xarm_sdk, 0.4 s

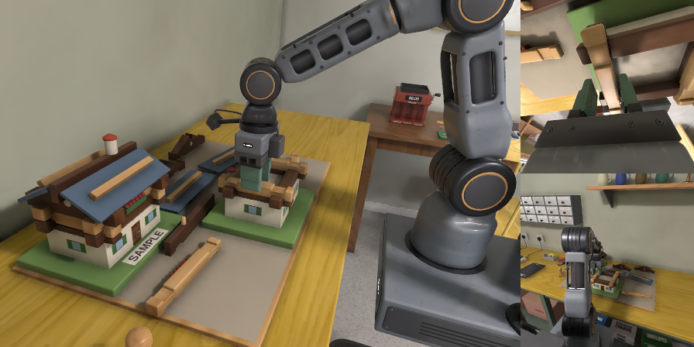R 445 113 971, 0 0 -100, -4 -100 0, 37. Base. Camera 254 710 1289, 26 -86 -44, -95 -32 6
arm.set_servo_cartesian([445.4, 113.1, 970.7, 179.9, -0.1, -2.1])
arm.set_gripper_position(334)
base.move(0.0, 0.0, 0.0)

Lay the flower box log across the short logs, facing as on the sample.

arm.set_servo_cartesian([464.2, 176.2, 990.1, 179.9, -0.2, -29.9])
arm.set_gripper_position(421)
